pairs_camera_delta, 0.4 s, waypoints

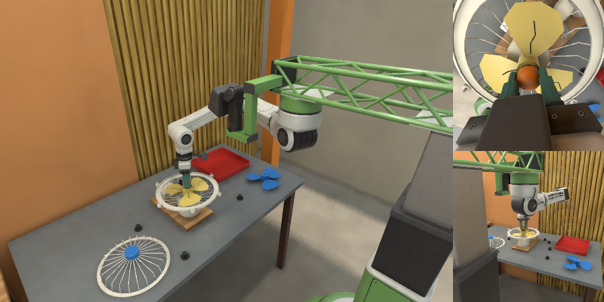R -176 137 1172, 1 88 47, -11 -47 88, 37. Base. Camera 873, -1 -88 -48

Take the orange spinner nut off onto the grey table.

position x=+2 y=-29 z=-11 rotation rx=+0.3 ry=-2.6 rz=-1.3 grip=-37 | base forward=+0 left=+0 turn_left=+0.0
